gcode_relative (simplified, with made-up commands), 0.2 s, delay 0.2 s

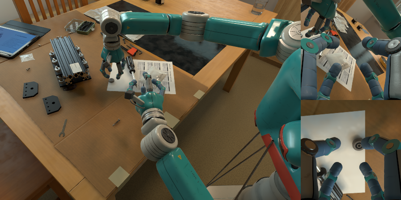R 591 -434 55, 1 1 -100, 61 -79 0, 42, tips 0 -28 123, 28 0 123, 0 28 123, -28 0 123. L 478 -255 172, 14 -99 0, -4 -1 100, 45, tips 0 29 123, 29 0 123, 0 -29 123, -29 0 123. Camera 510 206 602, -8 -67 -74, -100 4 7

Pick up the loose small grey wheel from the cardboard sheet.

T1 G91 G1 X5.2 Y-2.2 Z-7.2 A-0.4 B0.3 C0.0 S32.2
T1 M100 (thumb) 0.0 -0.1 0.2
T1 M100 (index) 0.6 0.0 0.2
T1 M100 (middle) 0.0 0.6 0.2
T1 M100 (ring) -0.6 0.0 0.2
T2 G91 G1 X0.0 Y0.0 Z0.0 A0.0 B0.0 C0.0 S45.6
